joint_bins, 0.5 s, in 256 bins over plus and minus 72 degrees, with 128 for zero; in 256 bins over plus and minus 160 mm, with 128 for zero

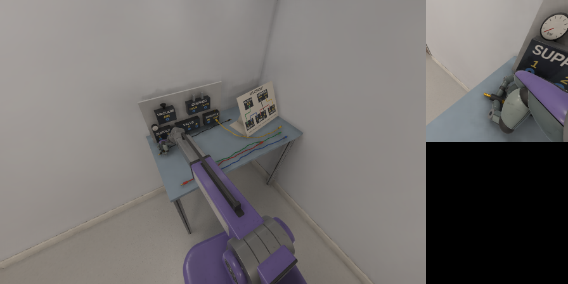R joints -8 80 195 34 -57 -21, 755 224 -5, -24 34 -91, 90 43 -8, 0, tips 18 36 103, 21 58 103, 6 33 80, -8 30 72, -17 30 63. Torso joints 634. Base. Camera 30 141 775, 65 -26 -72, -37 -93 0

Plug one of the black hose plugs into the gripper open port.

127 131 121 127 127 131 0 128 127 128 128 128 128 128 127 123 128 127 123 128 129 125 128 128 128 128
